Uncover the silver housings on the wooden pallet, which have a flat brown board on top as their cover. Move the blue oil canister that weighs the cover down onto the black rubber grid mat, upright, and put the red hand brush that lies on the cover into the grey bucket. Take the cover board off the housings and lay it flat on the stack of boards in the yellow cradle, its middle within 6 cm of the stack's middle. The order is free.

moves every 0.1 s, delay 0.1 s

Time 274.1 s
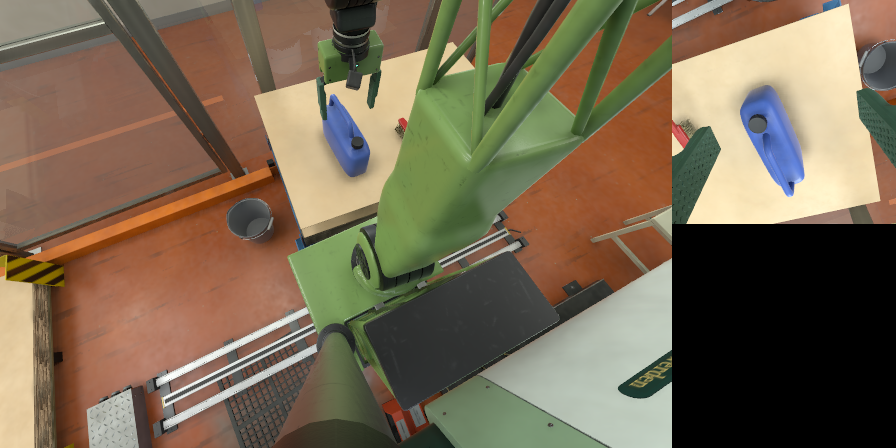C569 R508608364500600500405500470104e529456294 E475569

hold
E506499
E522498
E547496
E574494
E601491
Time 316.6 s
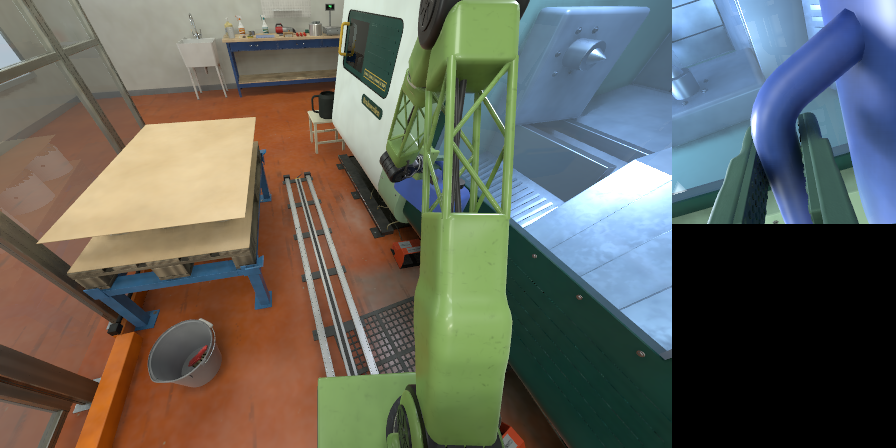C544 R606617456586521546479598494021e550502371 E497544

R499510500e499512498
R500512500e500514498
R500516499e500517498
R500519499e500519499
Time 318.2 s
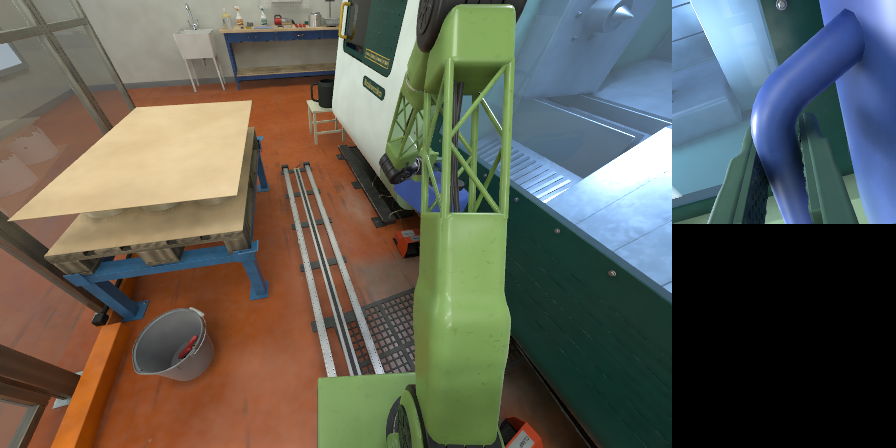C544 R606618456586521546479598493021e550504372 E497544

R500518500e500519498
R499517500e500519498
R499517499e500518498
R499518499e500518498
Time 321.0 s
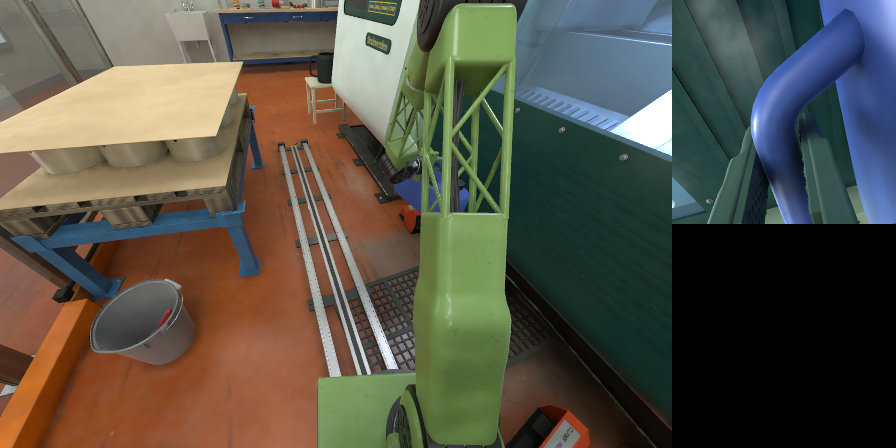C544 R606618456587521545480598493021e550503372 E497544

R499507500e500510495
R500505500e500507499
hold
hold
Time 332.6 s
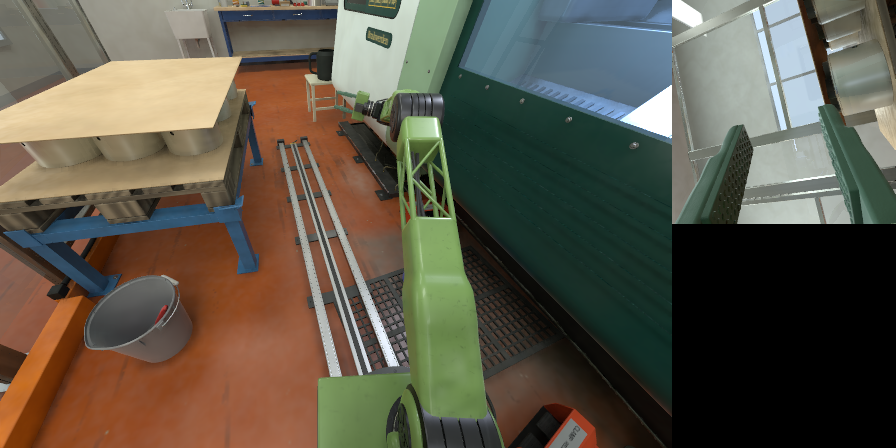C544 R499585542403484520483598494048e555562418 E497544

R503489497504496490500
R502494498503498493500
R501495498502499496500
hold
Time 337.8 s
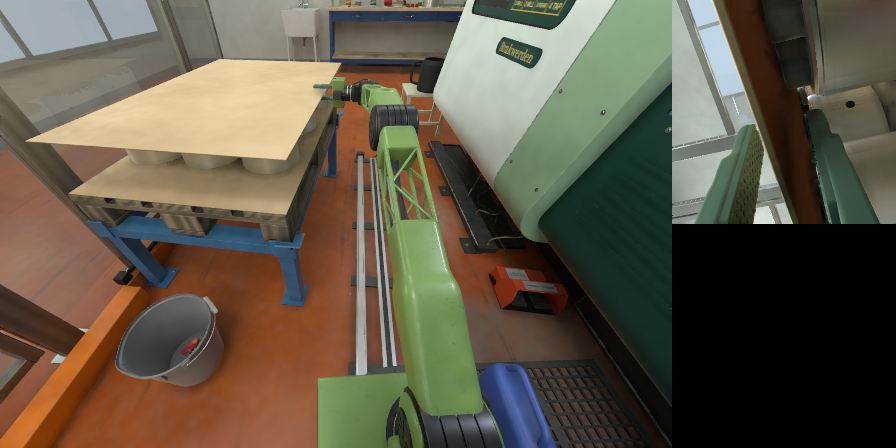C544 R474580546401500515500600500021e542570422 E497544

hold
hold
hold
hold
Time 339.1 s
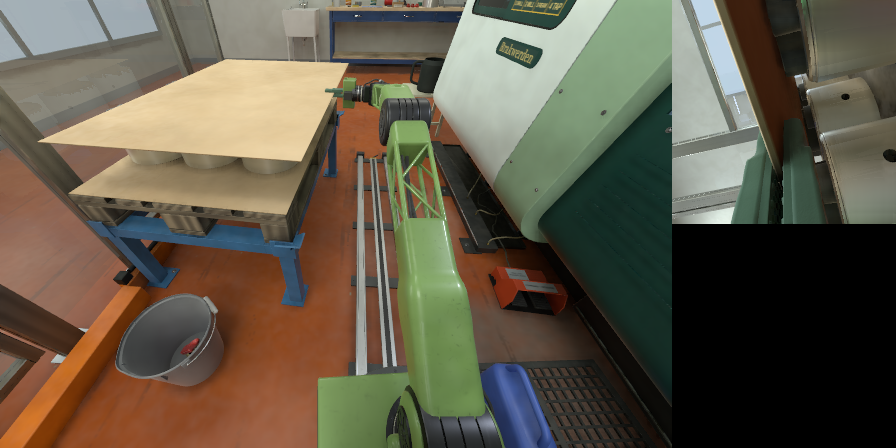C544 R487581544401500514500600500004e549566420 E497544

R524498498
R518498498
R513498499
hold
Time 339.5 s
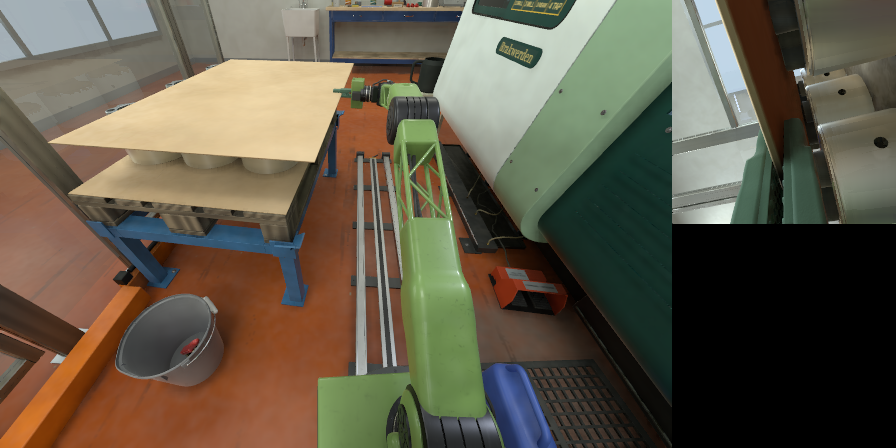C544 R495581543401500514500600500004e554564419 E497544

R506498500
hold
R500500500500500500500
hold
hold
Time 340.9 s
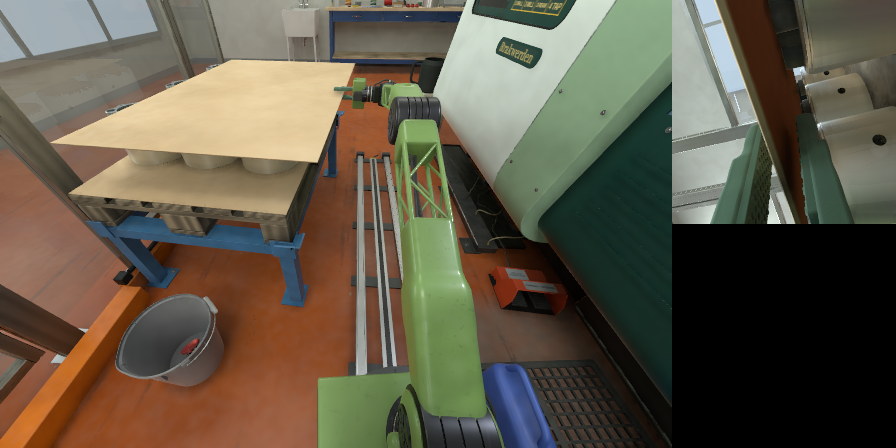C544 R496581543401500514500600500033e554565420 E497544

R500500500500500500540
R500501500500500500540
R500500500500500500540
R500500500500500500528
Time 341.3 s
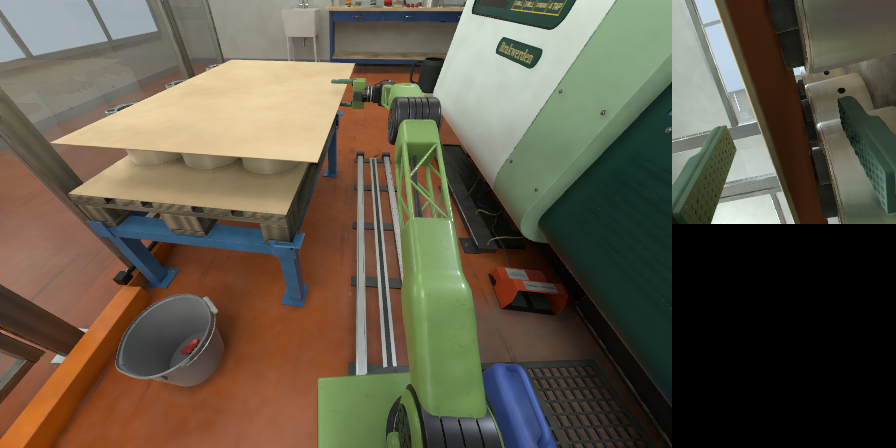C544 R496581543401500514500600500090e554565420 E497544

hold
hold
hold
R501500500500501501500
R501499500500501503500
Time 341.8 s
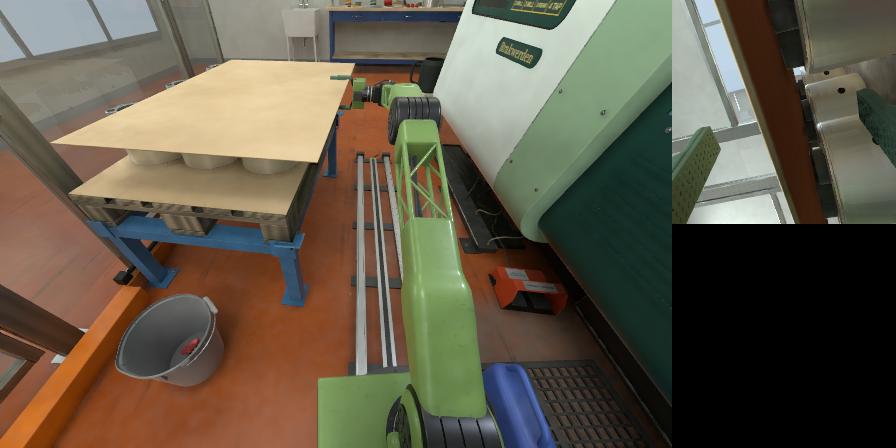C544 R496581543401499514499600500104e554564419 E497544

R499499499501500507500
R496501500502500509500
R494502500502500512500
R493501500502500515500
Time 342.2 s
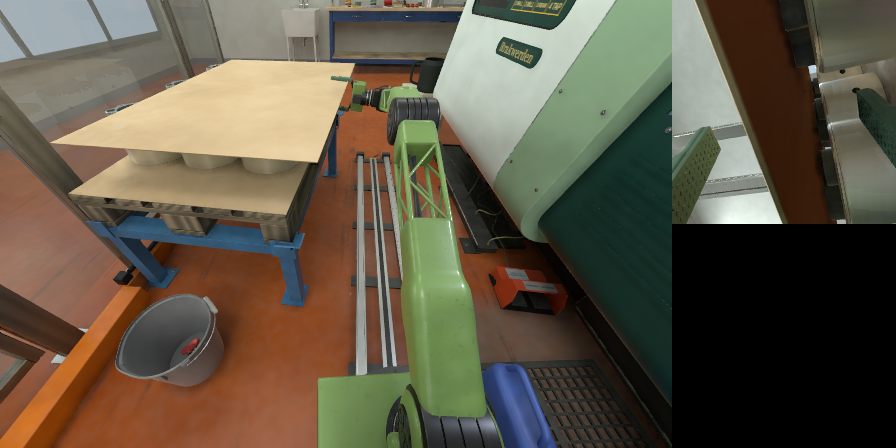C544 R494581543402486514486599502104e553566420 E497544

R492501501502500517500
R492498501502500518500
R492496501503500518500
R493495501503500518500
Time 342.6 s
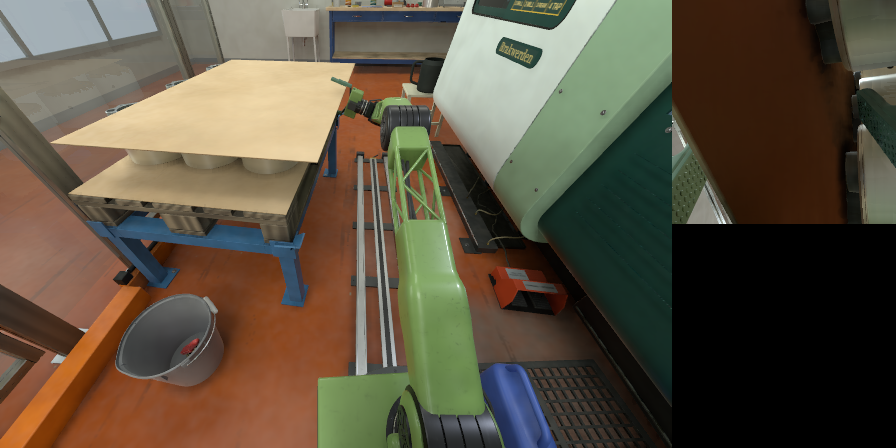C544 R491580543409461513462592506104e549573423 E497544

R494494501502500517500
R496494500502500516500
R497494500502500514500
R498494500502500513500
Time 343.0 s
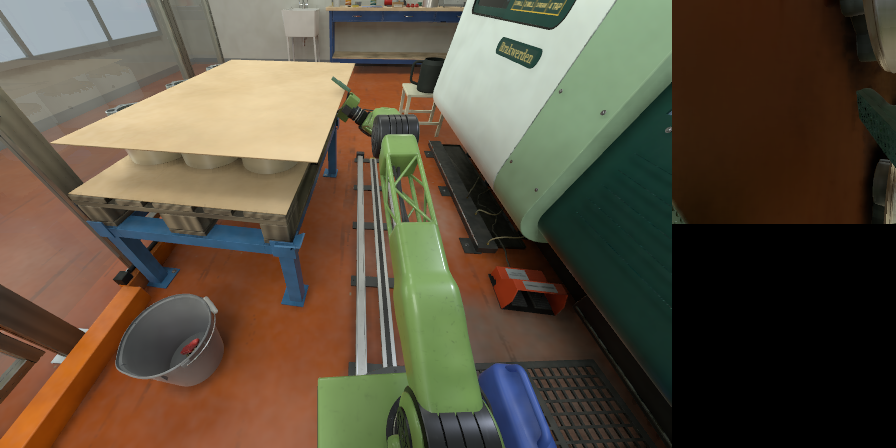C544 R489578543419443512444582508104e545578425 E497544

R499494500502500510500
R499497500501500508500
R496497500501500506500
R491499501
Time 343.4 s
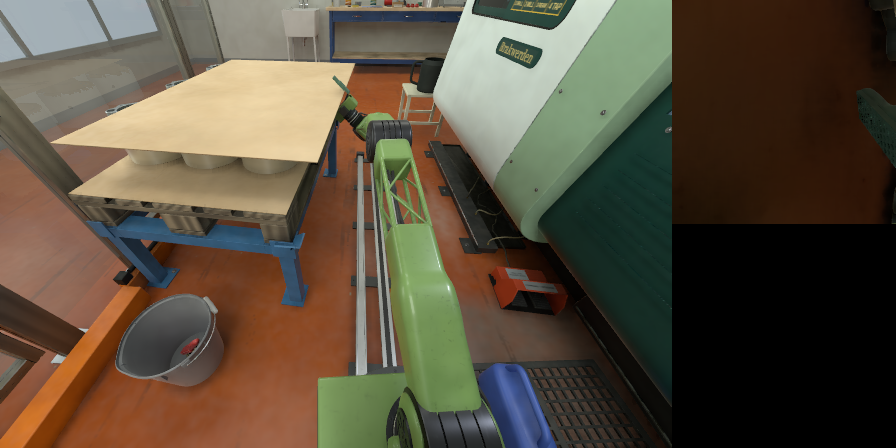C544 R488576543428432511432573510104e540584427 E497544

R489498502500500502500
R489497502500500501500
R490497502
R490496501
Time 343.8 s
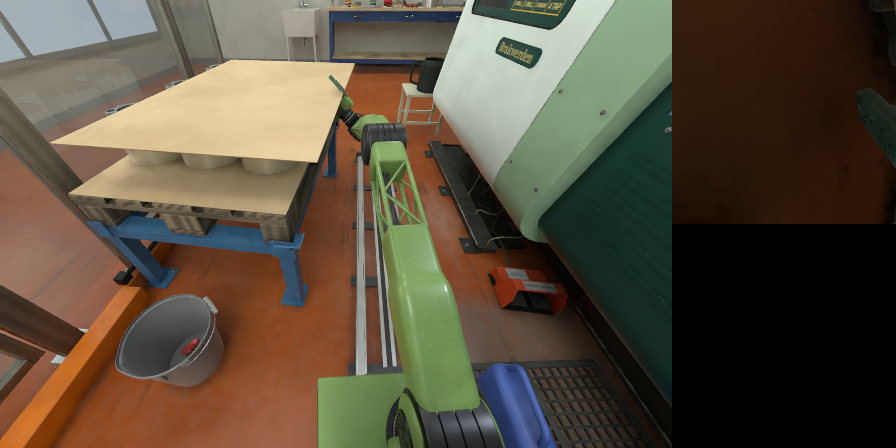C544 R484575544429430510431572510104e537585427 E497544

R492496501500500502500
R497495500501500505500
R500494500501500506500
R501493500501500507500
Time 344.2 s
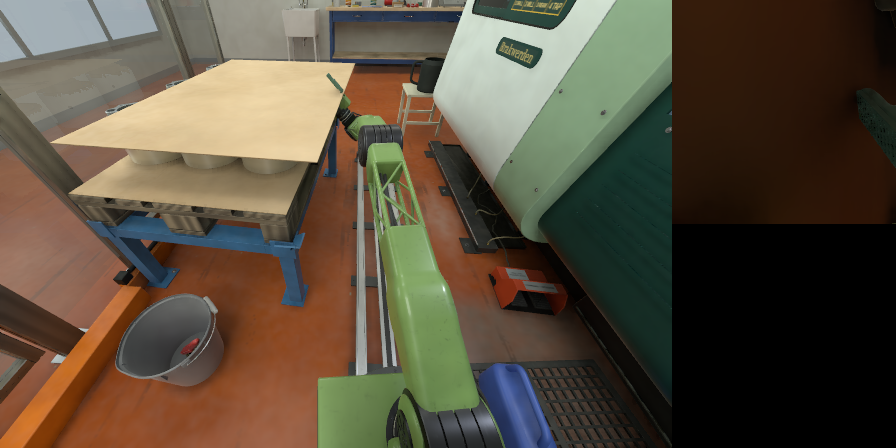C544 R482573544432427510428569511104e535586427 E497544

R499492499501499508500
R497488498502499510500
R496483496503499513500
R496479495504498517500
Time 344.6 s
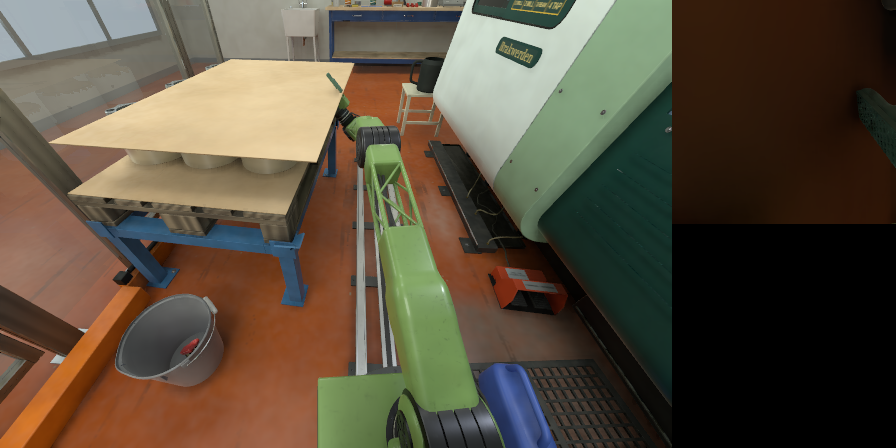C544 R481572544434426509426567511104e534588427 E497544

R497475495504498520500
R499471494505497523500
R500469494506497526500
R491477490507496526500
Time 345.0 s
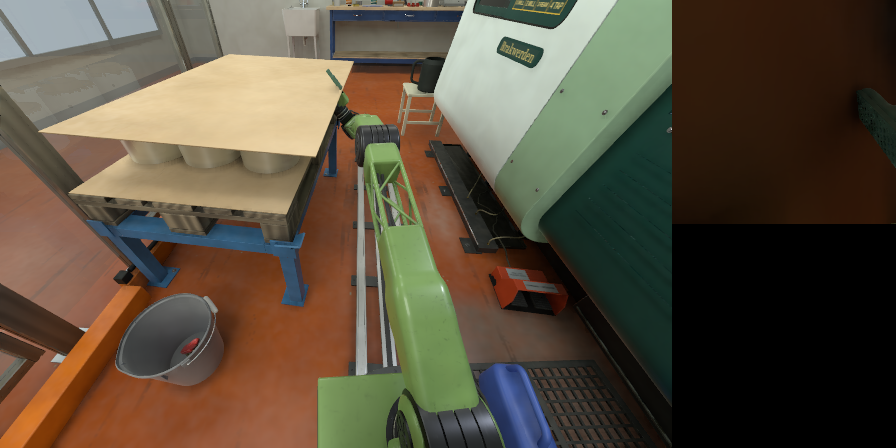C544 R482567544438422509423563510104e532587427 E497544

R486484490507496525500
R490482491507496524500
R491483492
R487489492
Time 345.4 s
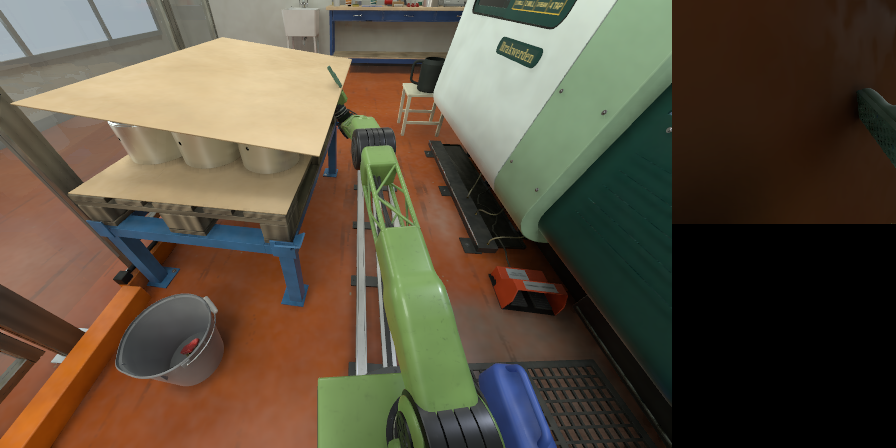C544 R482564543444417506418556510104e530590427 E497544

hold
hold
hold
hold
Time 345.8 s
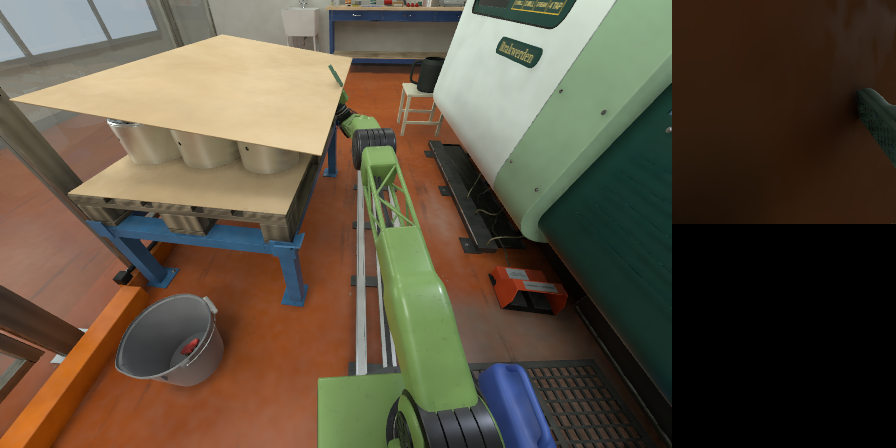C544 R483564544444417507418556510104e531589427 E497544

hold
R484491491506496519500
hold
hold
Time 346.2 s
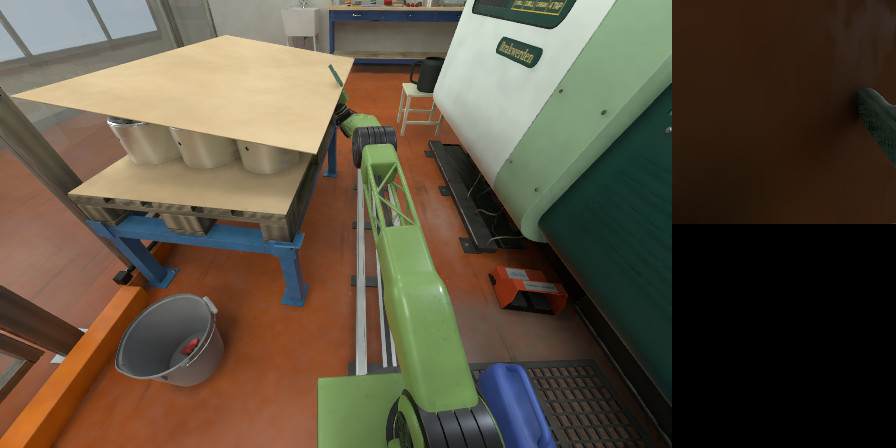C544 R483563544444417508418556511104e530588427 E497544

R483494491
hold
hold
hold
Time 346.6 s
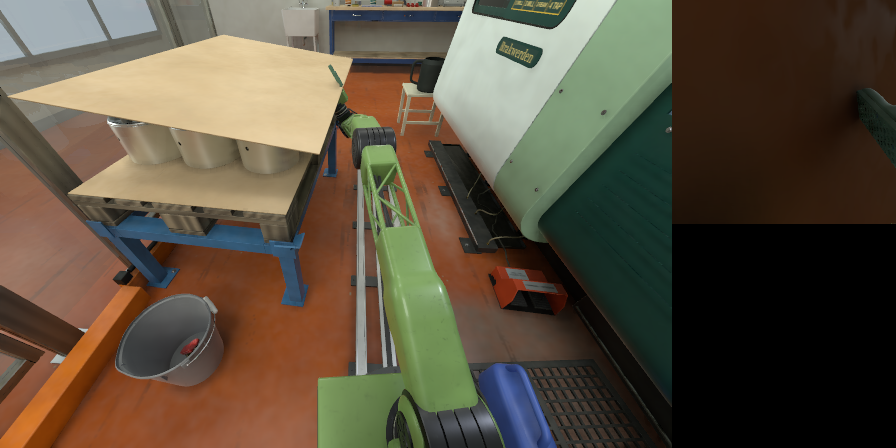C544 R483564543444417507418556510104e530589427 E497544

hold
hold
R483489489
R483484488
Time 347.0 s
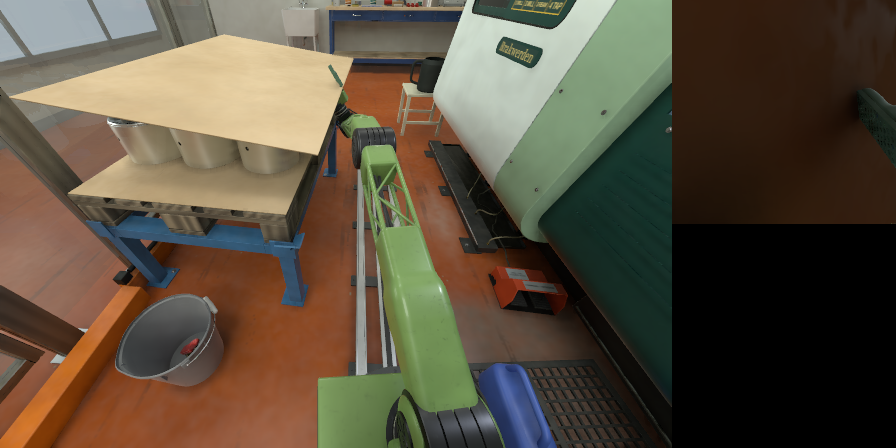C544 R483563543444417508418556511104e530587427 E497544

R484477486
R484474484
R483469482507497519500
R485462480
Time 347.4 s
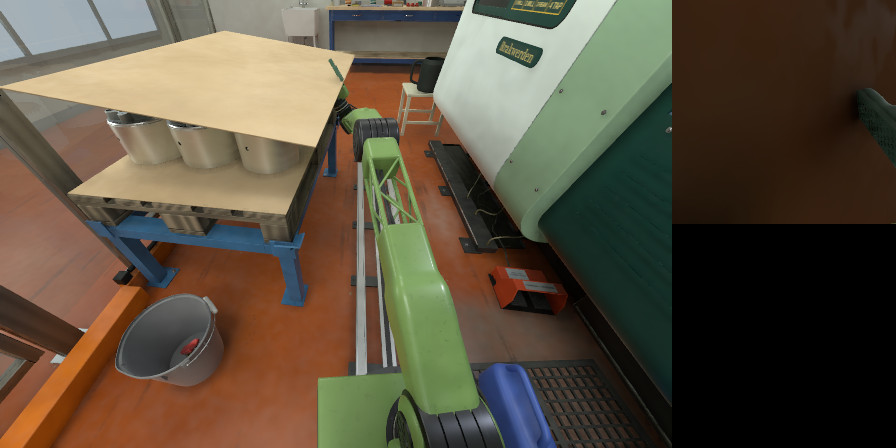C544 R483557541444417508418556512104e531581425 E497544

R485456478
R485452476507496519500
R487446473
R487442471
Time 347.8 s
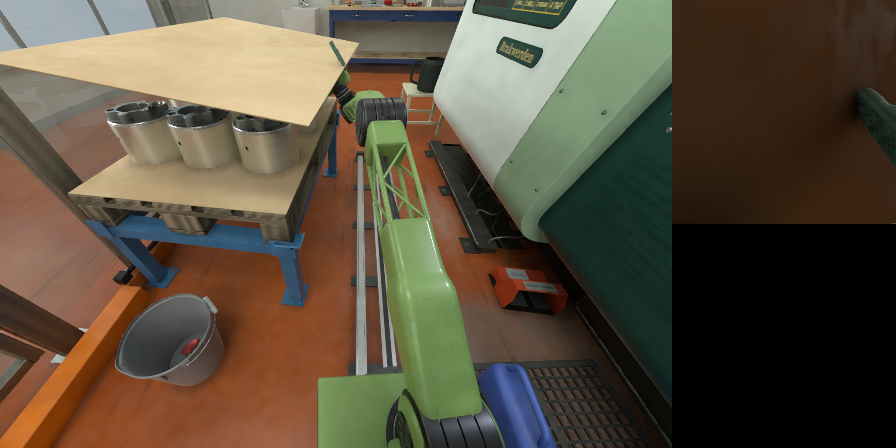C544 R485538534445417510418556514104e532560416 E497544

R487440470508495519500
R488440470
R488440469
R489441468
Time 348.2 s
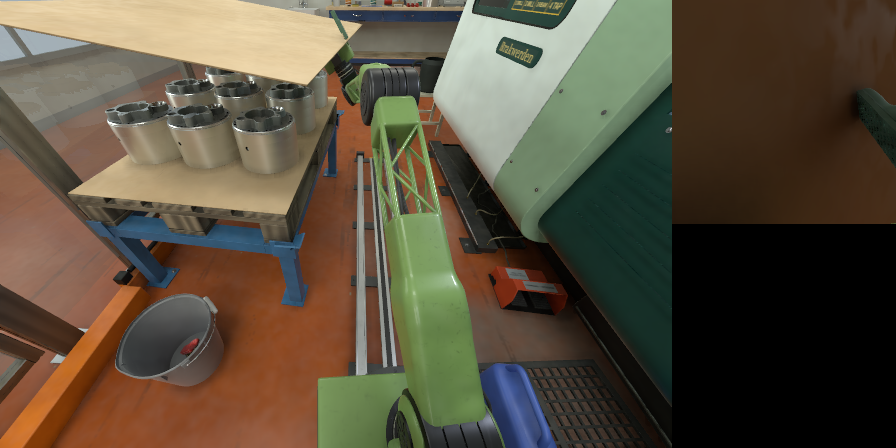C544 R487518526445417510418556513104e533546409 E497544

R489441467
R490442467507495520500
R489443466
R489443465507495519500
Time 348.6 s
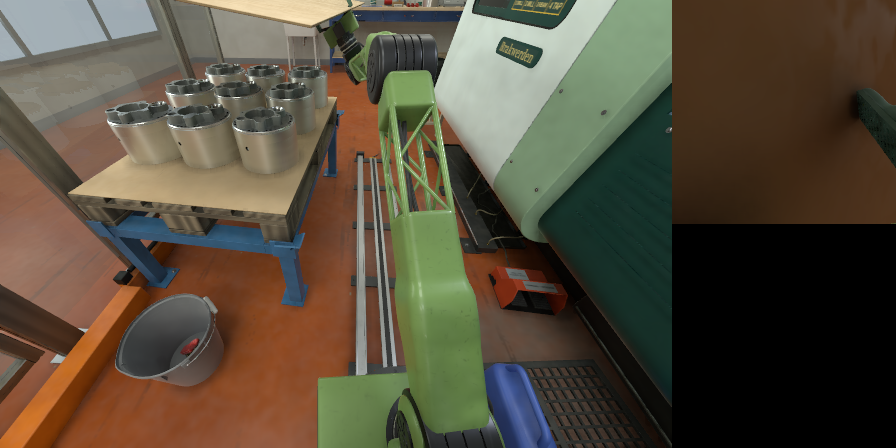C544 R489496516446416509417555512104e535530398 E497544

R490442465507495519500
R491443465507494519500
R490445463
R489446462507495518500
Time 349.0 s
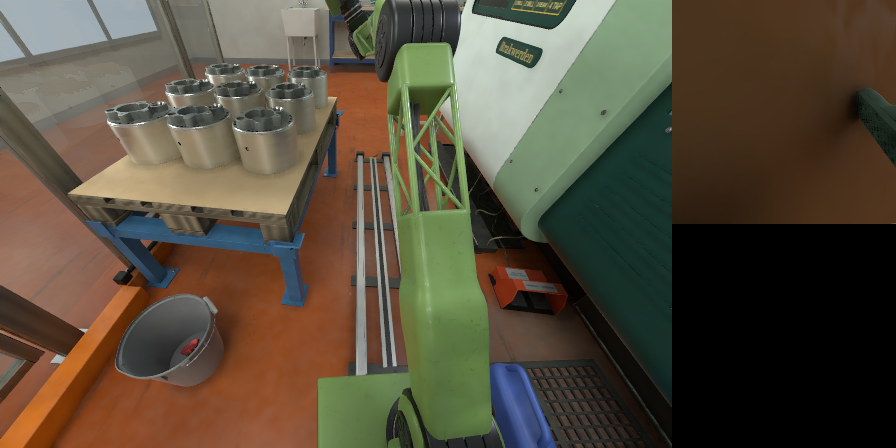C544 R492472503446416507416554508104e537513383 E497544

R491445462506495519500
R491446462506495519500
R489448461505495518500
R490449461504495518500
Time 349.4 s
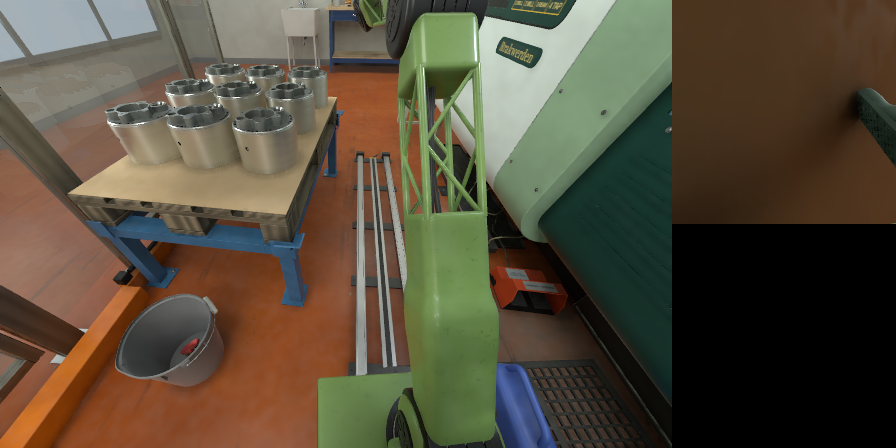C544 R495451490447415503415553502104e539503372 E497544

R493449460504495518500
R492450459504496518500
R491452459503496519500
R493452459502496519500
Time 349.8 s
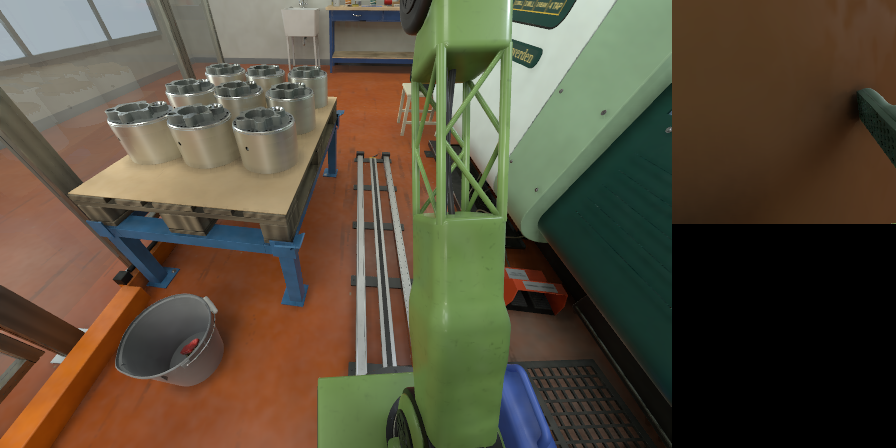C544 R499433476448415499415552495104e541496363 E497544

R493454458501496518500
R494455458500496518500
R497455457499495519500
R496456456498495519500
